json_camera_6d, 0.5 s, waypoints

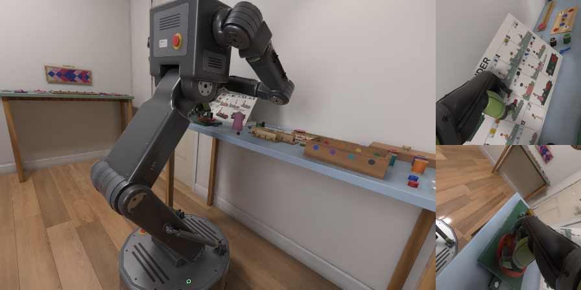R -85 -144 1070, -3 93 36, -81 -24 54, 17, tips 17 25 106, 17 70 108, 6 44 74, -10 40 66, -21 39 60. L 14 -364 1268, -9 95 29, -99 -5 -13, 13, tips 15 -27 124, 15 -67 125, 6 -44 74, -10 -41 66, -21 -40 60. Base. Camera 1005, 9 -95 -28
{"right": {"position": [-0.085, -0.144, 1.070], "rotation": [-0.591, 0.277, -0.758, -0.806, -0.238, 0.541], "gripper": 0.017, "thumb": [0.017, 0.025, 0.106], "index": [0.017, 0.070, 0.108], "middle": [0.006, 0.044, 0.074], "ring": [-0.010, 0.040, 0.066], "little": [-0.021, 0.039, 0.060]}, "left": {"position": [0.014, -0.364, 1.268], "rotation": [0.113, 0.297, -0.948, -0.990, -0.050, -0.134], "gripper": 0.013, "thumb": [0.015, -0.027, 0.124], "index": [0.015, -0.067, 0.125], "middle": [0.006, -0.044, 0.074], "ring": [-0.010, -0.041, 0.066], "little": [-0.021, -0.040, 0.060]}, "base": [0.000, 0.000, 0.000]}

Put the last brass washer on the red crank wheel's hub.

{"right": {"position": [-0.085, -0.140, 1.071], "rotation": [-0.591, 0.277, -0.758, -0.806, -0.239, 0.541], "gripper": 0.016, "thumb": [0.017, 0.025, 0.106], "index": [0.016, 0.069, 0.107], "middle": [0.006, 0.044, 0.075], "ring": [-0.010, 0.040, 0.066], "little": [-0.021, 0.039, 0.060]}, "left": {"position": [0.014, -0.364, 1.268], "rotation": [0.113, 0.298, -0.948, -0.990, -0.050, -0.134], "gripper": 0.012, "thumb": [0.015, -0.027, 0.124], "index": [0.015, -0.067, 0.125], "middle": [0.006, -0.044, 0.074], "ring": [-0.010, -0.041, 0.066], "little": [-0.021, -0.039, 0.059]}, "base": [0.000, 0.000, 0.000]}
